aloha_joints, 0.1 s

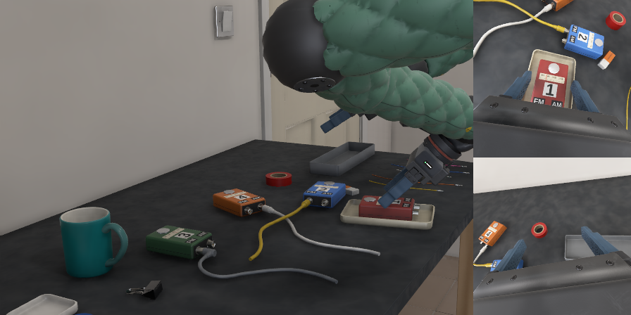R joints 80 73 -106 115 -165 36 79, 788 -424 139, 81 11 -57, 13 -99 0, 110. L joints 78 5 -114 111 -149 95 123, 600 -187 49, 69 7 -72, 10 -100 0, 78. Torso joints 768. Camera 355 979 416, 43 -87 -24, -90 -43 -4
[1.363, 0.079, -1.989, 1.944, -2.609, 1.663, 2.145, 0.71, 1.400, 1.267, -1.847, 2.012, -2.872, 0.630, 1.371, 1.00, 0.768]

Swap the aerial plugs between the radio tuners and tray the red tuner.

[1.422, 0.088, -1.978, 2.013, -2.561, 1.695, 2.171, 1.00, 1.398, 1.266, -1.847, 2.012, -2.876, 0.630, 1.374, 1.00, 0.770]
